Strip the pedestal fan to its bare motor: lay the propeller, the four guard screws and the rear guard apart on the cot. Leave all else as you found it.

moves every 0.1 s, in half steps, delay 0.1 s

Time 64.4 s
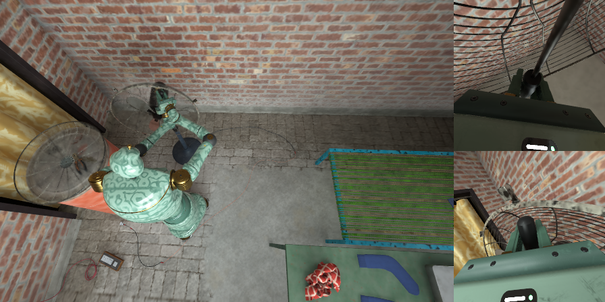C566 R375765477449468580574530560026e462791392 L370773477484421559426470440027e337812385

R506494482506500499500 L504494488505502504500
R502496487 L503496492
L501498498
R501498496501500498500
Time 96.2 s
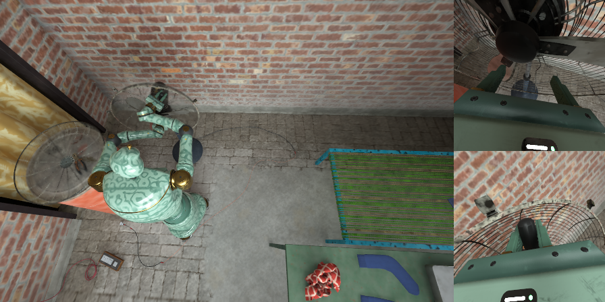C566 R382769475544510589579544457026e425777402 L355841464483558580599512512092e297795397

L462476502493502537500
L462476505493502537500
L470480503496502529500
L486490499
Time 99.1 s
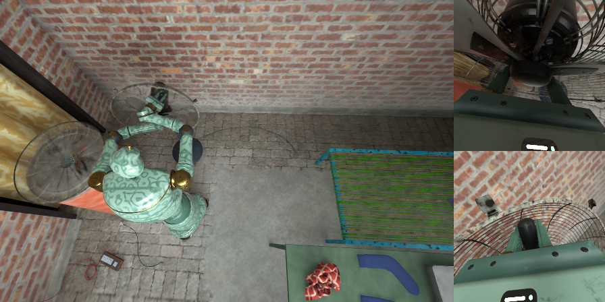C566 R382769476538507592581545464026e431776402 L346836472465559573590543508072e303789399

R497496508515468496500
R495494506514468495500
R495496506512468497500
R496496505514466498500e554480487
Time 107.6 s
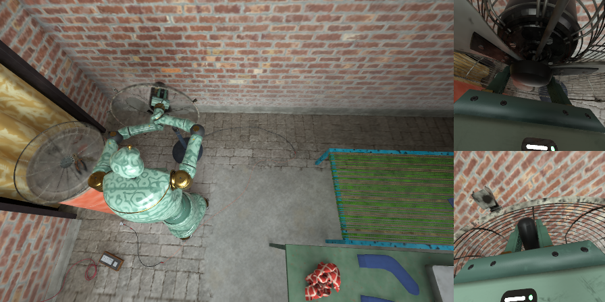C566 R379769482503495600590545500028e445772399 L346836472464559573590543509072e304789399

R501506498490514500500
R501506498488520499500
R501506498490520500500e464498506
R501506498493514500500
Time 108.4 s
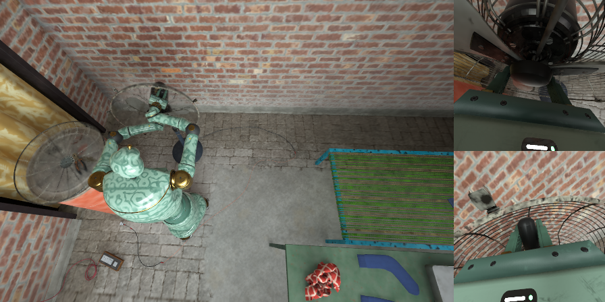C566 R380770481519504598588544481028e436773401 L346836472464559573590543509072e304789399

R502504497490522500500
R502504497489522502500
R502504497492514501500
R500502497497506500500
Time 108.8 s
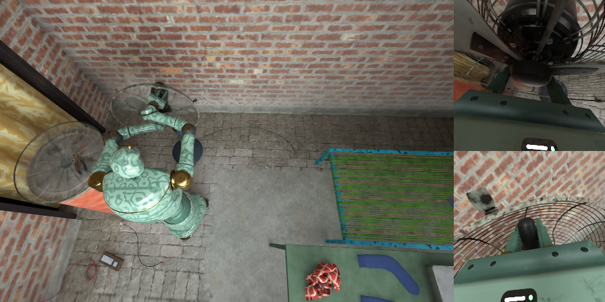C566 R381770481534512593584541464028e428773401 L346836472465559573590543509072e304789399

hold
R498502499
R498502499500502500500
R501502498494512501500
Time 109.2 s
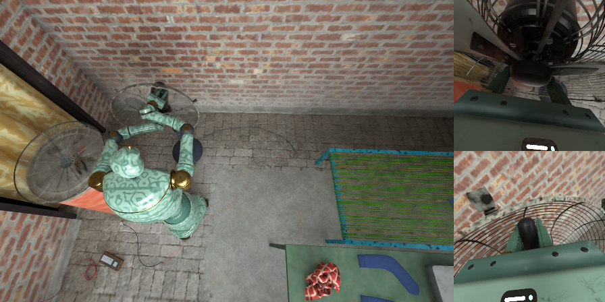C566 R381770481535512593583541463028e428773401 L346836472465559573590543509072e303789399

R504504498490522500500
R502502497493516500500
R500502497497506500500
hold
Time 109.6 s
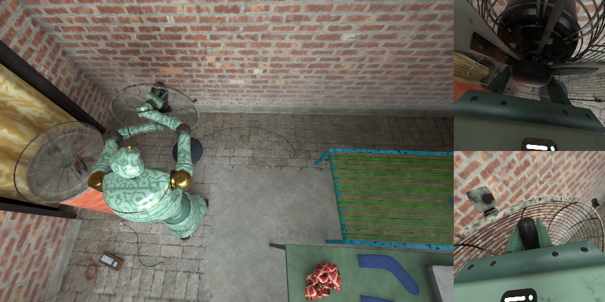C566 R382771481544516588579539453026e422774401 L346836472465559573590543509072e303789399

hold
R494500501504488501500
R492498501512476501500
R493500502514470501500
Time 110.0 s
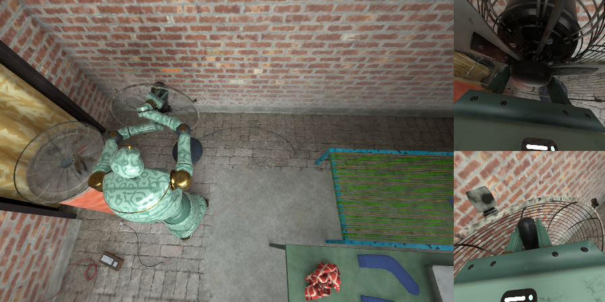C566 R382771481542516589580540456026e423774401 L346836472465559573590543509072e304789399

R492500501513472499500
R493500500508482499500
hold
hold
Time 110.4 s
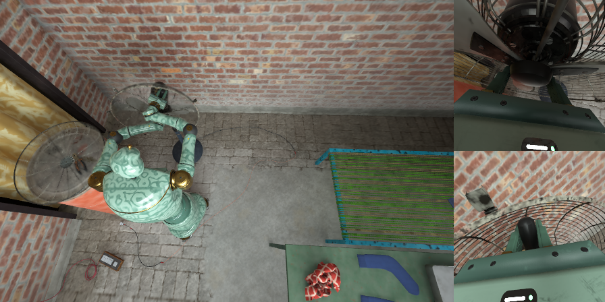C566 R381770481526507596586543474026e433774401 L346836472465559573590543509072e303789399

L501498498500502500520
hold
hold
R496502499
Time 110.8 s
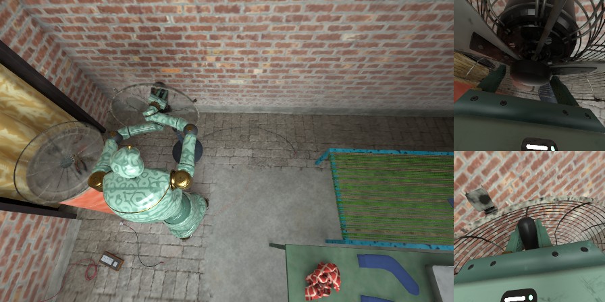C566 R381770481526507596586543474026e433774401 L346836472465559573590543508092e303788399

L498500499
L501496488
L503494475
L507492470
L508494471
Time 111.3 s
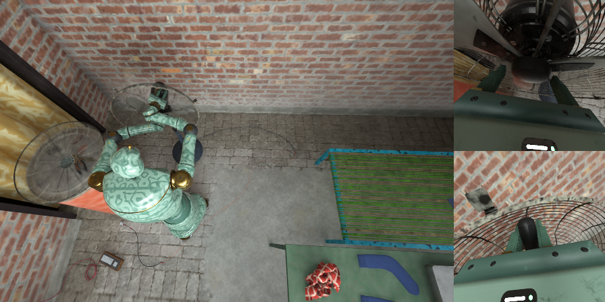C566 R381770481526507596586543474026e433774401 L347835468465559573590543508092e302788399

L512498474501498496500
L515504479501498488500
L522510484504496478500
L527514487505496469500
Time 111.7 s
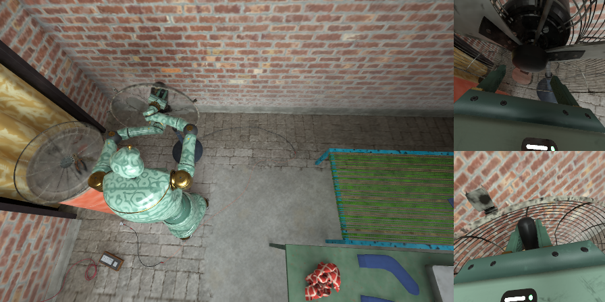C566 R381770481526507596586543474026e433774401 L350835463468560573592537509092e301789399

L531516491508496466500
L535516493509496464500
L537520493507496463500
L537520493507496463500
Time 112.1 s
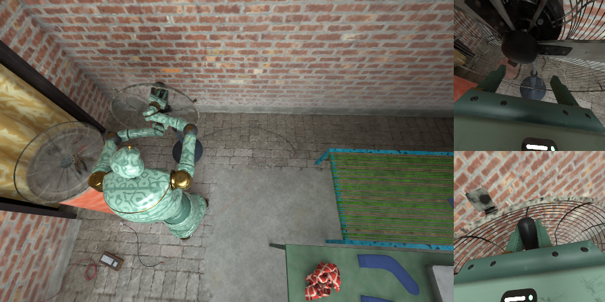C566 R381770481526507596586543474026e433774401 L357839461482563576598512514092e300794398

L535518493508496461500
L535516493508496461500
L535518493507496463500e496520495
L535518493509496464500
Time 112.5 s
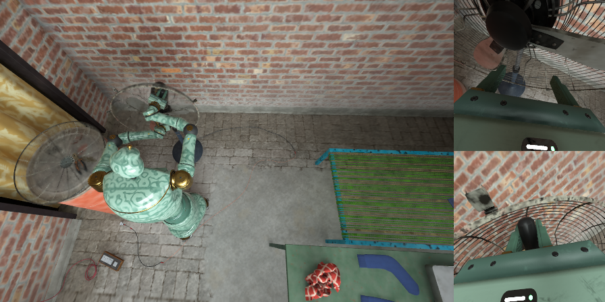C566 R381770481526507596586543474026e433774401 L365843460497561579597483517092e299799397

L535516493509496464500
L535516493507496463500
L535514493507496463500
L536514491509496464500
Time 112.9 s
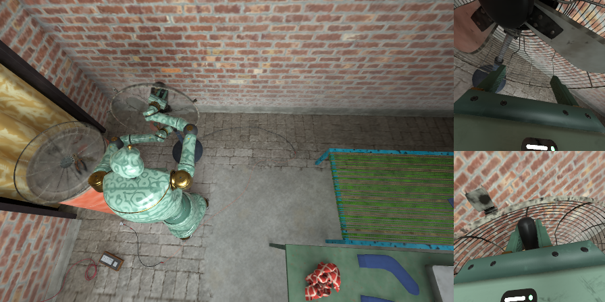C566 R381770481526507596586543474026e433774401 L373846459510556582588456519092e299806395

L537514493510496463500
L535516493508496461500
L535516493507498463500
L535514493509498464500
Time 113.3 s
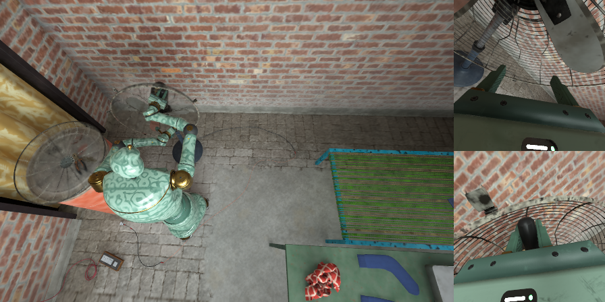C566 R381770481526507596586543474026e433774401 L381850457522546586572433518092e300814391

L535512493509496464500
L533512492507496463500
L533512492508496461500
L533512492510496463500e524532478
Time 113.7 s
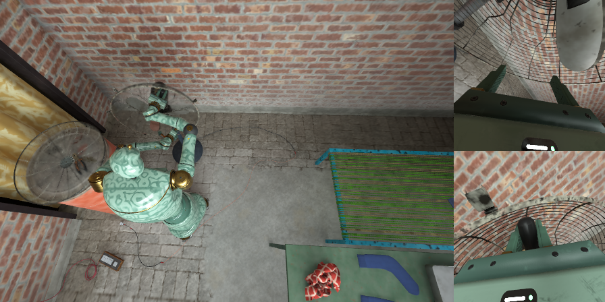C566 R381770481526507596586543474026e433774401 L388853456530534589550415515092e304822386

L530512492509496464500
L532510494509496464500
L532512494507496463500
L530510492507496463500
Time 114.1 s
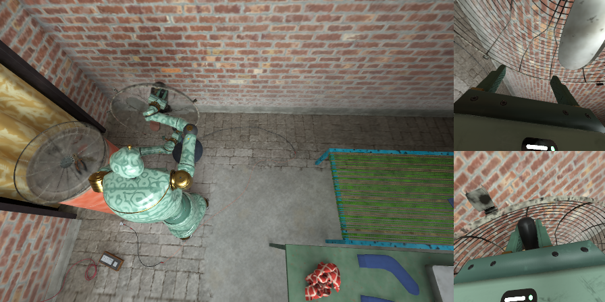C566 R381770481526507596586543474026e433774401 L394855455534521592528405511092e309827383

L525504493507496463500
L519496494508496461500
L507484498507498463500
L496470499504504464500e490502500
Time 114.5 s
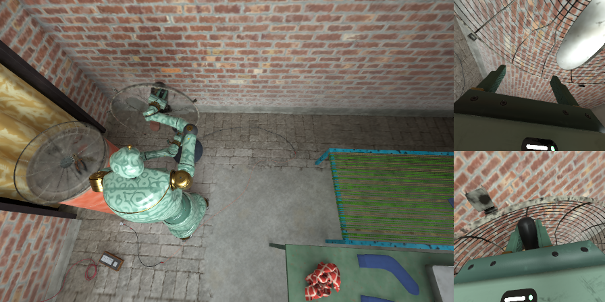C566 R381770481526507596586543474026e433774401 L400856453536504593496400506092e317834376

L482452504501508464500e462494512
L471438506499512464500
L461426509498514466500
L457420511500514466500
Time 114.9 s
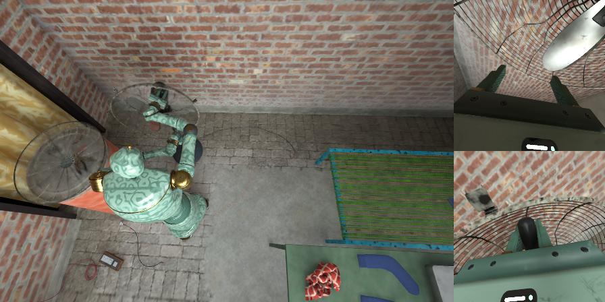C566 R381770481526507596586543474026e433774401 L396845454541494591470405507092e306832379

L455416511500514466500
L456416510499514464500e440478511
L454416509499514464500e444476509
L453416510500514466500e449480505
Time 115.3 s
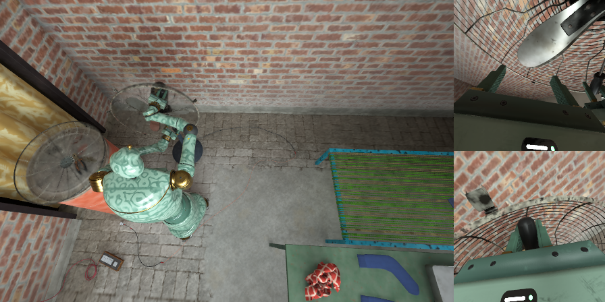C566 R381770481526507596586543474026e433774401 L386827456548483586447416512092e293828381

L453418510500514466500e454484501
L453416510500514463500e458484499
L453416510500514463500
L453416510500514466500
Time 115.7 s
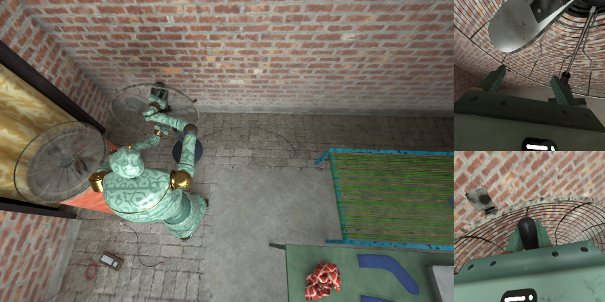C566 R381770481526507596586543474026e433774401 L377811458550472582431430518092e285825381

L455418511500514466500
L459422512500514466500e482488501
L474432518500510473500
L488444526500506483500
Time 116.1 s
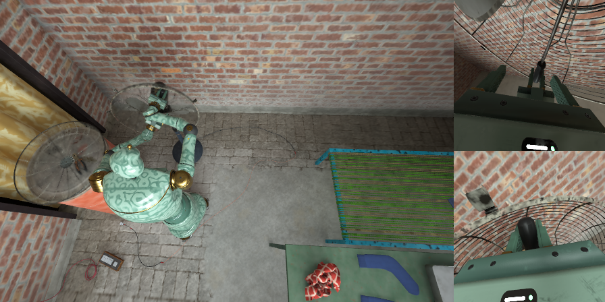C566 R381770481526507596586543474026e433774401 L368793461550459576418450527092e279822380

L508458533
L519472536
L515484523
hold
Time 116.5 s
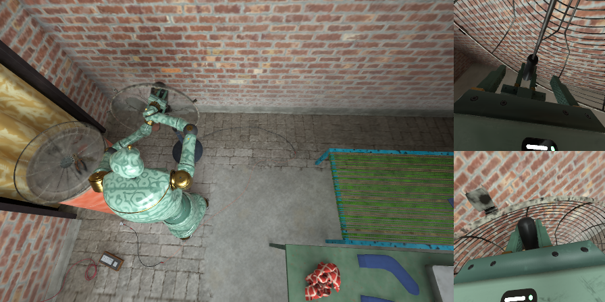C566 R381770481526507596586543474026e433774401 L368783467549455575415456529092e283819385

hold
hold
hold
hold
hold
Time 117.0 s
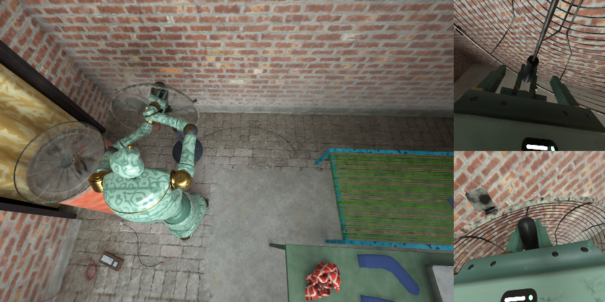C566 R381770481526507596586543474026e433774401 L369783468549455575415456529092e284818385

L499500502
L498500503
hold
L498500499
L498500499
hold
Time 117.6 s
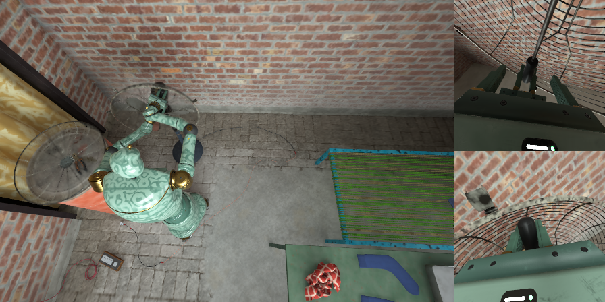C566 R381770481526507596586543474026e433774401 L369783469549455575415456529092e284818385

L500498503498500499460
L507490515500500497460
L514482528500500497460
L519480531e527478520
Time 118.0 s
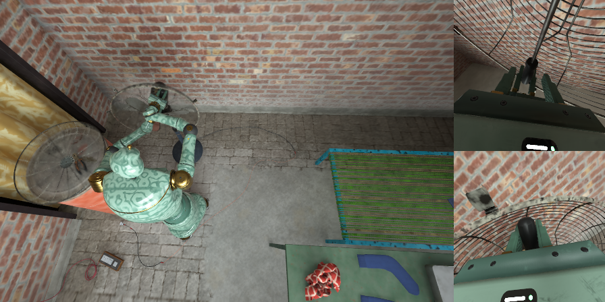C566 R381770481526507596586543474026e433774401 L370782471548455575414457529044e286818386

L518482530e526478519
L514484525e524482515
L512486521e523486512
L510488520e519486511
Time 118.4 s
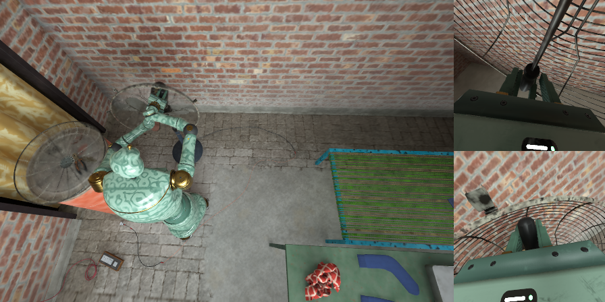C566 R381770481526507596586543474026e433774401 L374778478548455575414458529044e293813390

L511488518
hold
hold
L497500500
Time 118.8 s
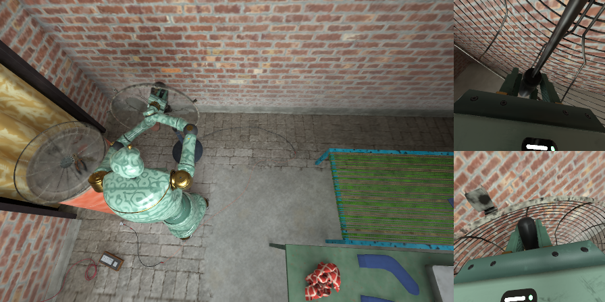C566 R381770481526507596586543474026e433774401 L375776480548455575414458530044e295812392

hold
L500498500
L500498500501500498460
L498498499501500498460
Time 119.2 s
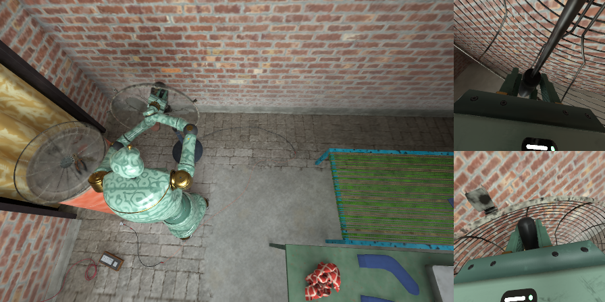C566 R381770481526507596586543474026e433774401 L375776480548454575414458529033e296812392

L498500499500500500467
hold
hold
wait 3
L497500500504490501500
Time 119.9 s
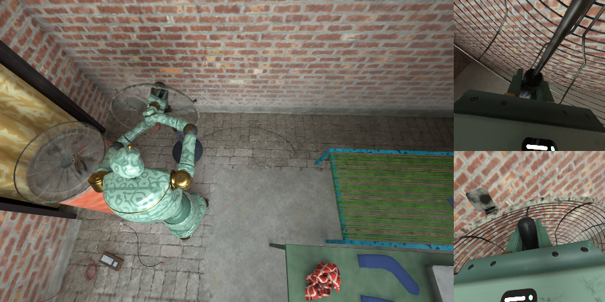C566 R381770481526507596586543474026e433774401 L376776480548454575414458529027e296812392

L494500501510482500500
L496500499507486500500
hold
hold
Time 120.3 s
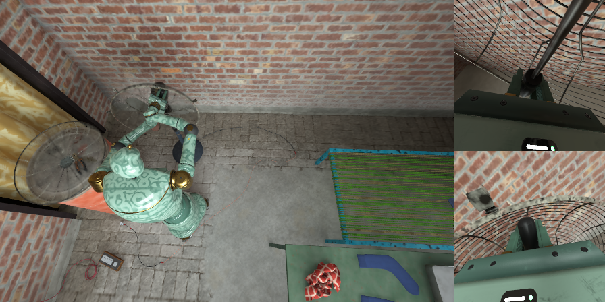C566 R380770481524506597587543476026e434774401 L375776480542452577412457522027e298813391

R497502500503494500500 L496500499506490499500
R494502501506486499500 L494502501507484500500
R494502501507482500500 L494502501507484500500
R493502500508482499500e531490495 L493502500507484500500
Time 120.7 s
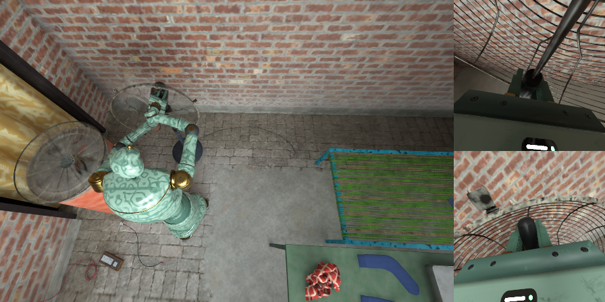C566 R380770481518503598588544482026e438773401 L375776480538450578411456515027e300814391

R490502500508480499500 L493502500508484499500
R490502500508480499500 L493502500508486499500
R493504500506484499500 L493502500506488499500
hold
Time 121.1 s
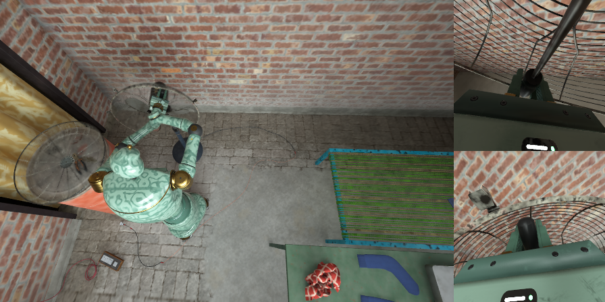C566 R380770481509498600589545493026e442772400 L375776480532446578410456507027e303816390

L492504501
hold
hold
R492506501503488500500 L490504503504488501500
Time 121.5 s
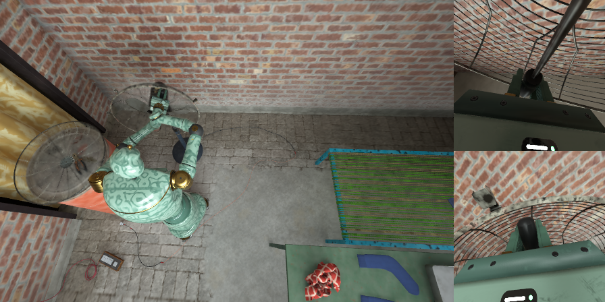C566 R380769481508498600589545494026e443772400 L375776480531446578410457506027e304816390

R489504502506484499500 L489504502507482500500
R490506500508482499500 L489504502510480500500
R490506500508482499500 L489504502510480500500
R490508500506486499500 L489506502507484500500
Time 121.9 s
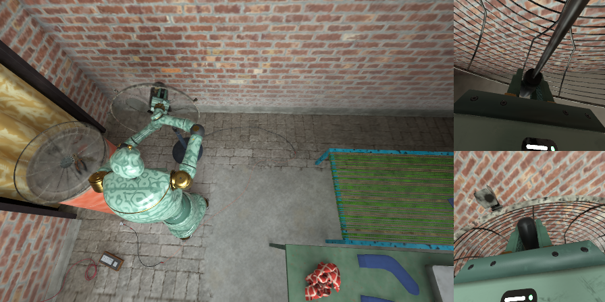C566 R379769481501494600590545501027e446772399 L375776480525443578410457497027e308817390

hold
hold
hold
R490508503507484500500 L489506505506486502500
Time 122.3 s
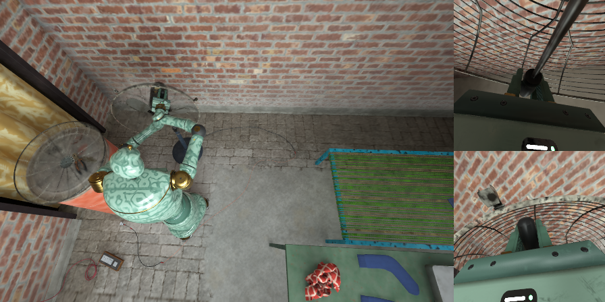C566 R379769481499493600590544504027e446772399 L374775480522441578410457493027e308817390

R489508502510476500500 L488506503509478501500
L489506502507482500500
R491510499503490500500
L488506503503492500500
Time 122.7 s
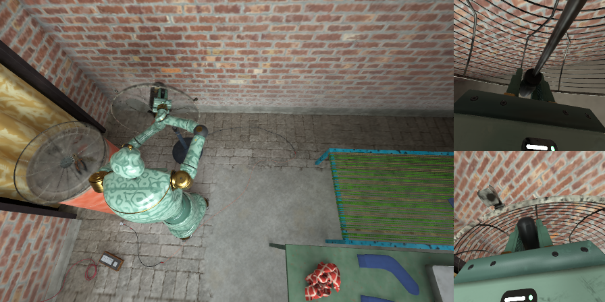C566 R379769481491490599589544513028e450772398 L374775480517439577411457485029e311817389

hold
hold
R496510502497502500500 L494506505497504500500
R496508502493510500500 L494506505493512500500
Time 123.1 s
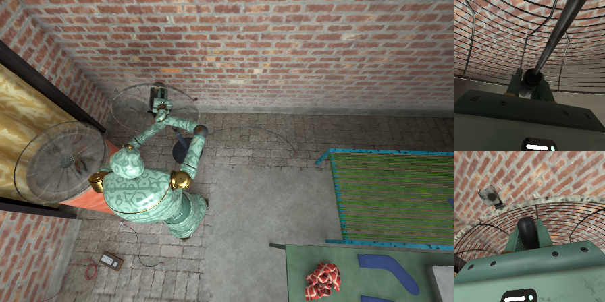C566 R379769481493491599589544511028e449772398 L374776480518439577411457486029e311817389

R497508500490516500500 L494506505490516500500
R500508500492518501500 L498506503490518500500e466490505
R503508500492518501500 L499506504489520502500
R502506501492518501500 L499504504487520501500
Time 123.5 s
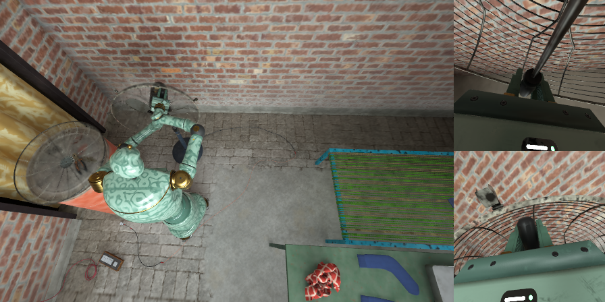C566 R380769481504497600590544497028e445772399 L375776480527444578410457500029e307816390

R500504500494512501500 L499504504487522501500
L502504501487522501500
L502504501487522501500
R498502499500502500500 L502504501490522500500
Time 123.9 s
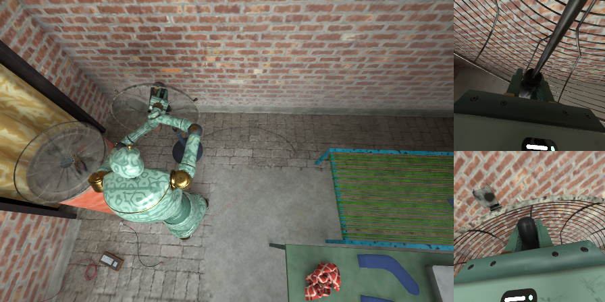C566 R380770481511501599589544490028e441772400 L376776480541452577412457520028e299814391

R501504498496510502500 L500502500493514500500
R504504498492518501500
R504504498489522502500
R504504498489522502500e463498503
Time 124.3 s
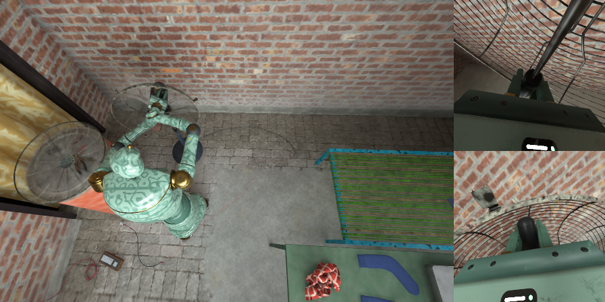C566 R381770481520505598588544480028e438773401 L376776480546454576413458527027e297812391

R503504500493514500500
hold
hold
R498500499503496500500 L497500500504494501500
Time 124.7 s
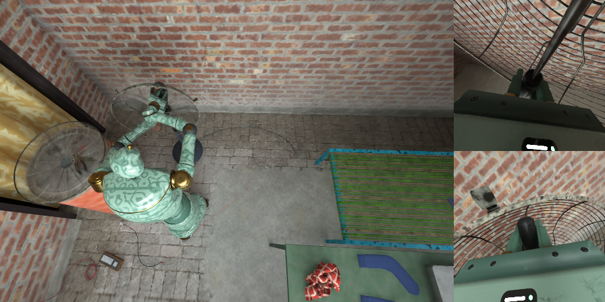C566 R381770481528509596586543471026e433773401 L376776480546454576413458527027e297812391

R496500499504492501500 L494500501507488500500
R496500499506488499500 L494500501509484501500
R496500499506488499500 L494500501509484501500
L494500501506488499500
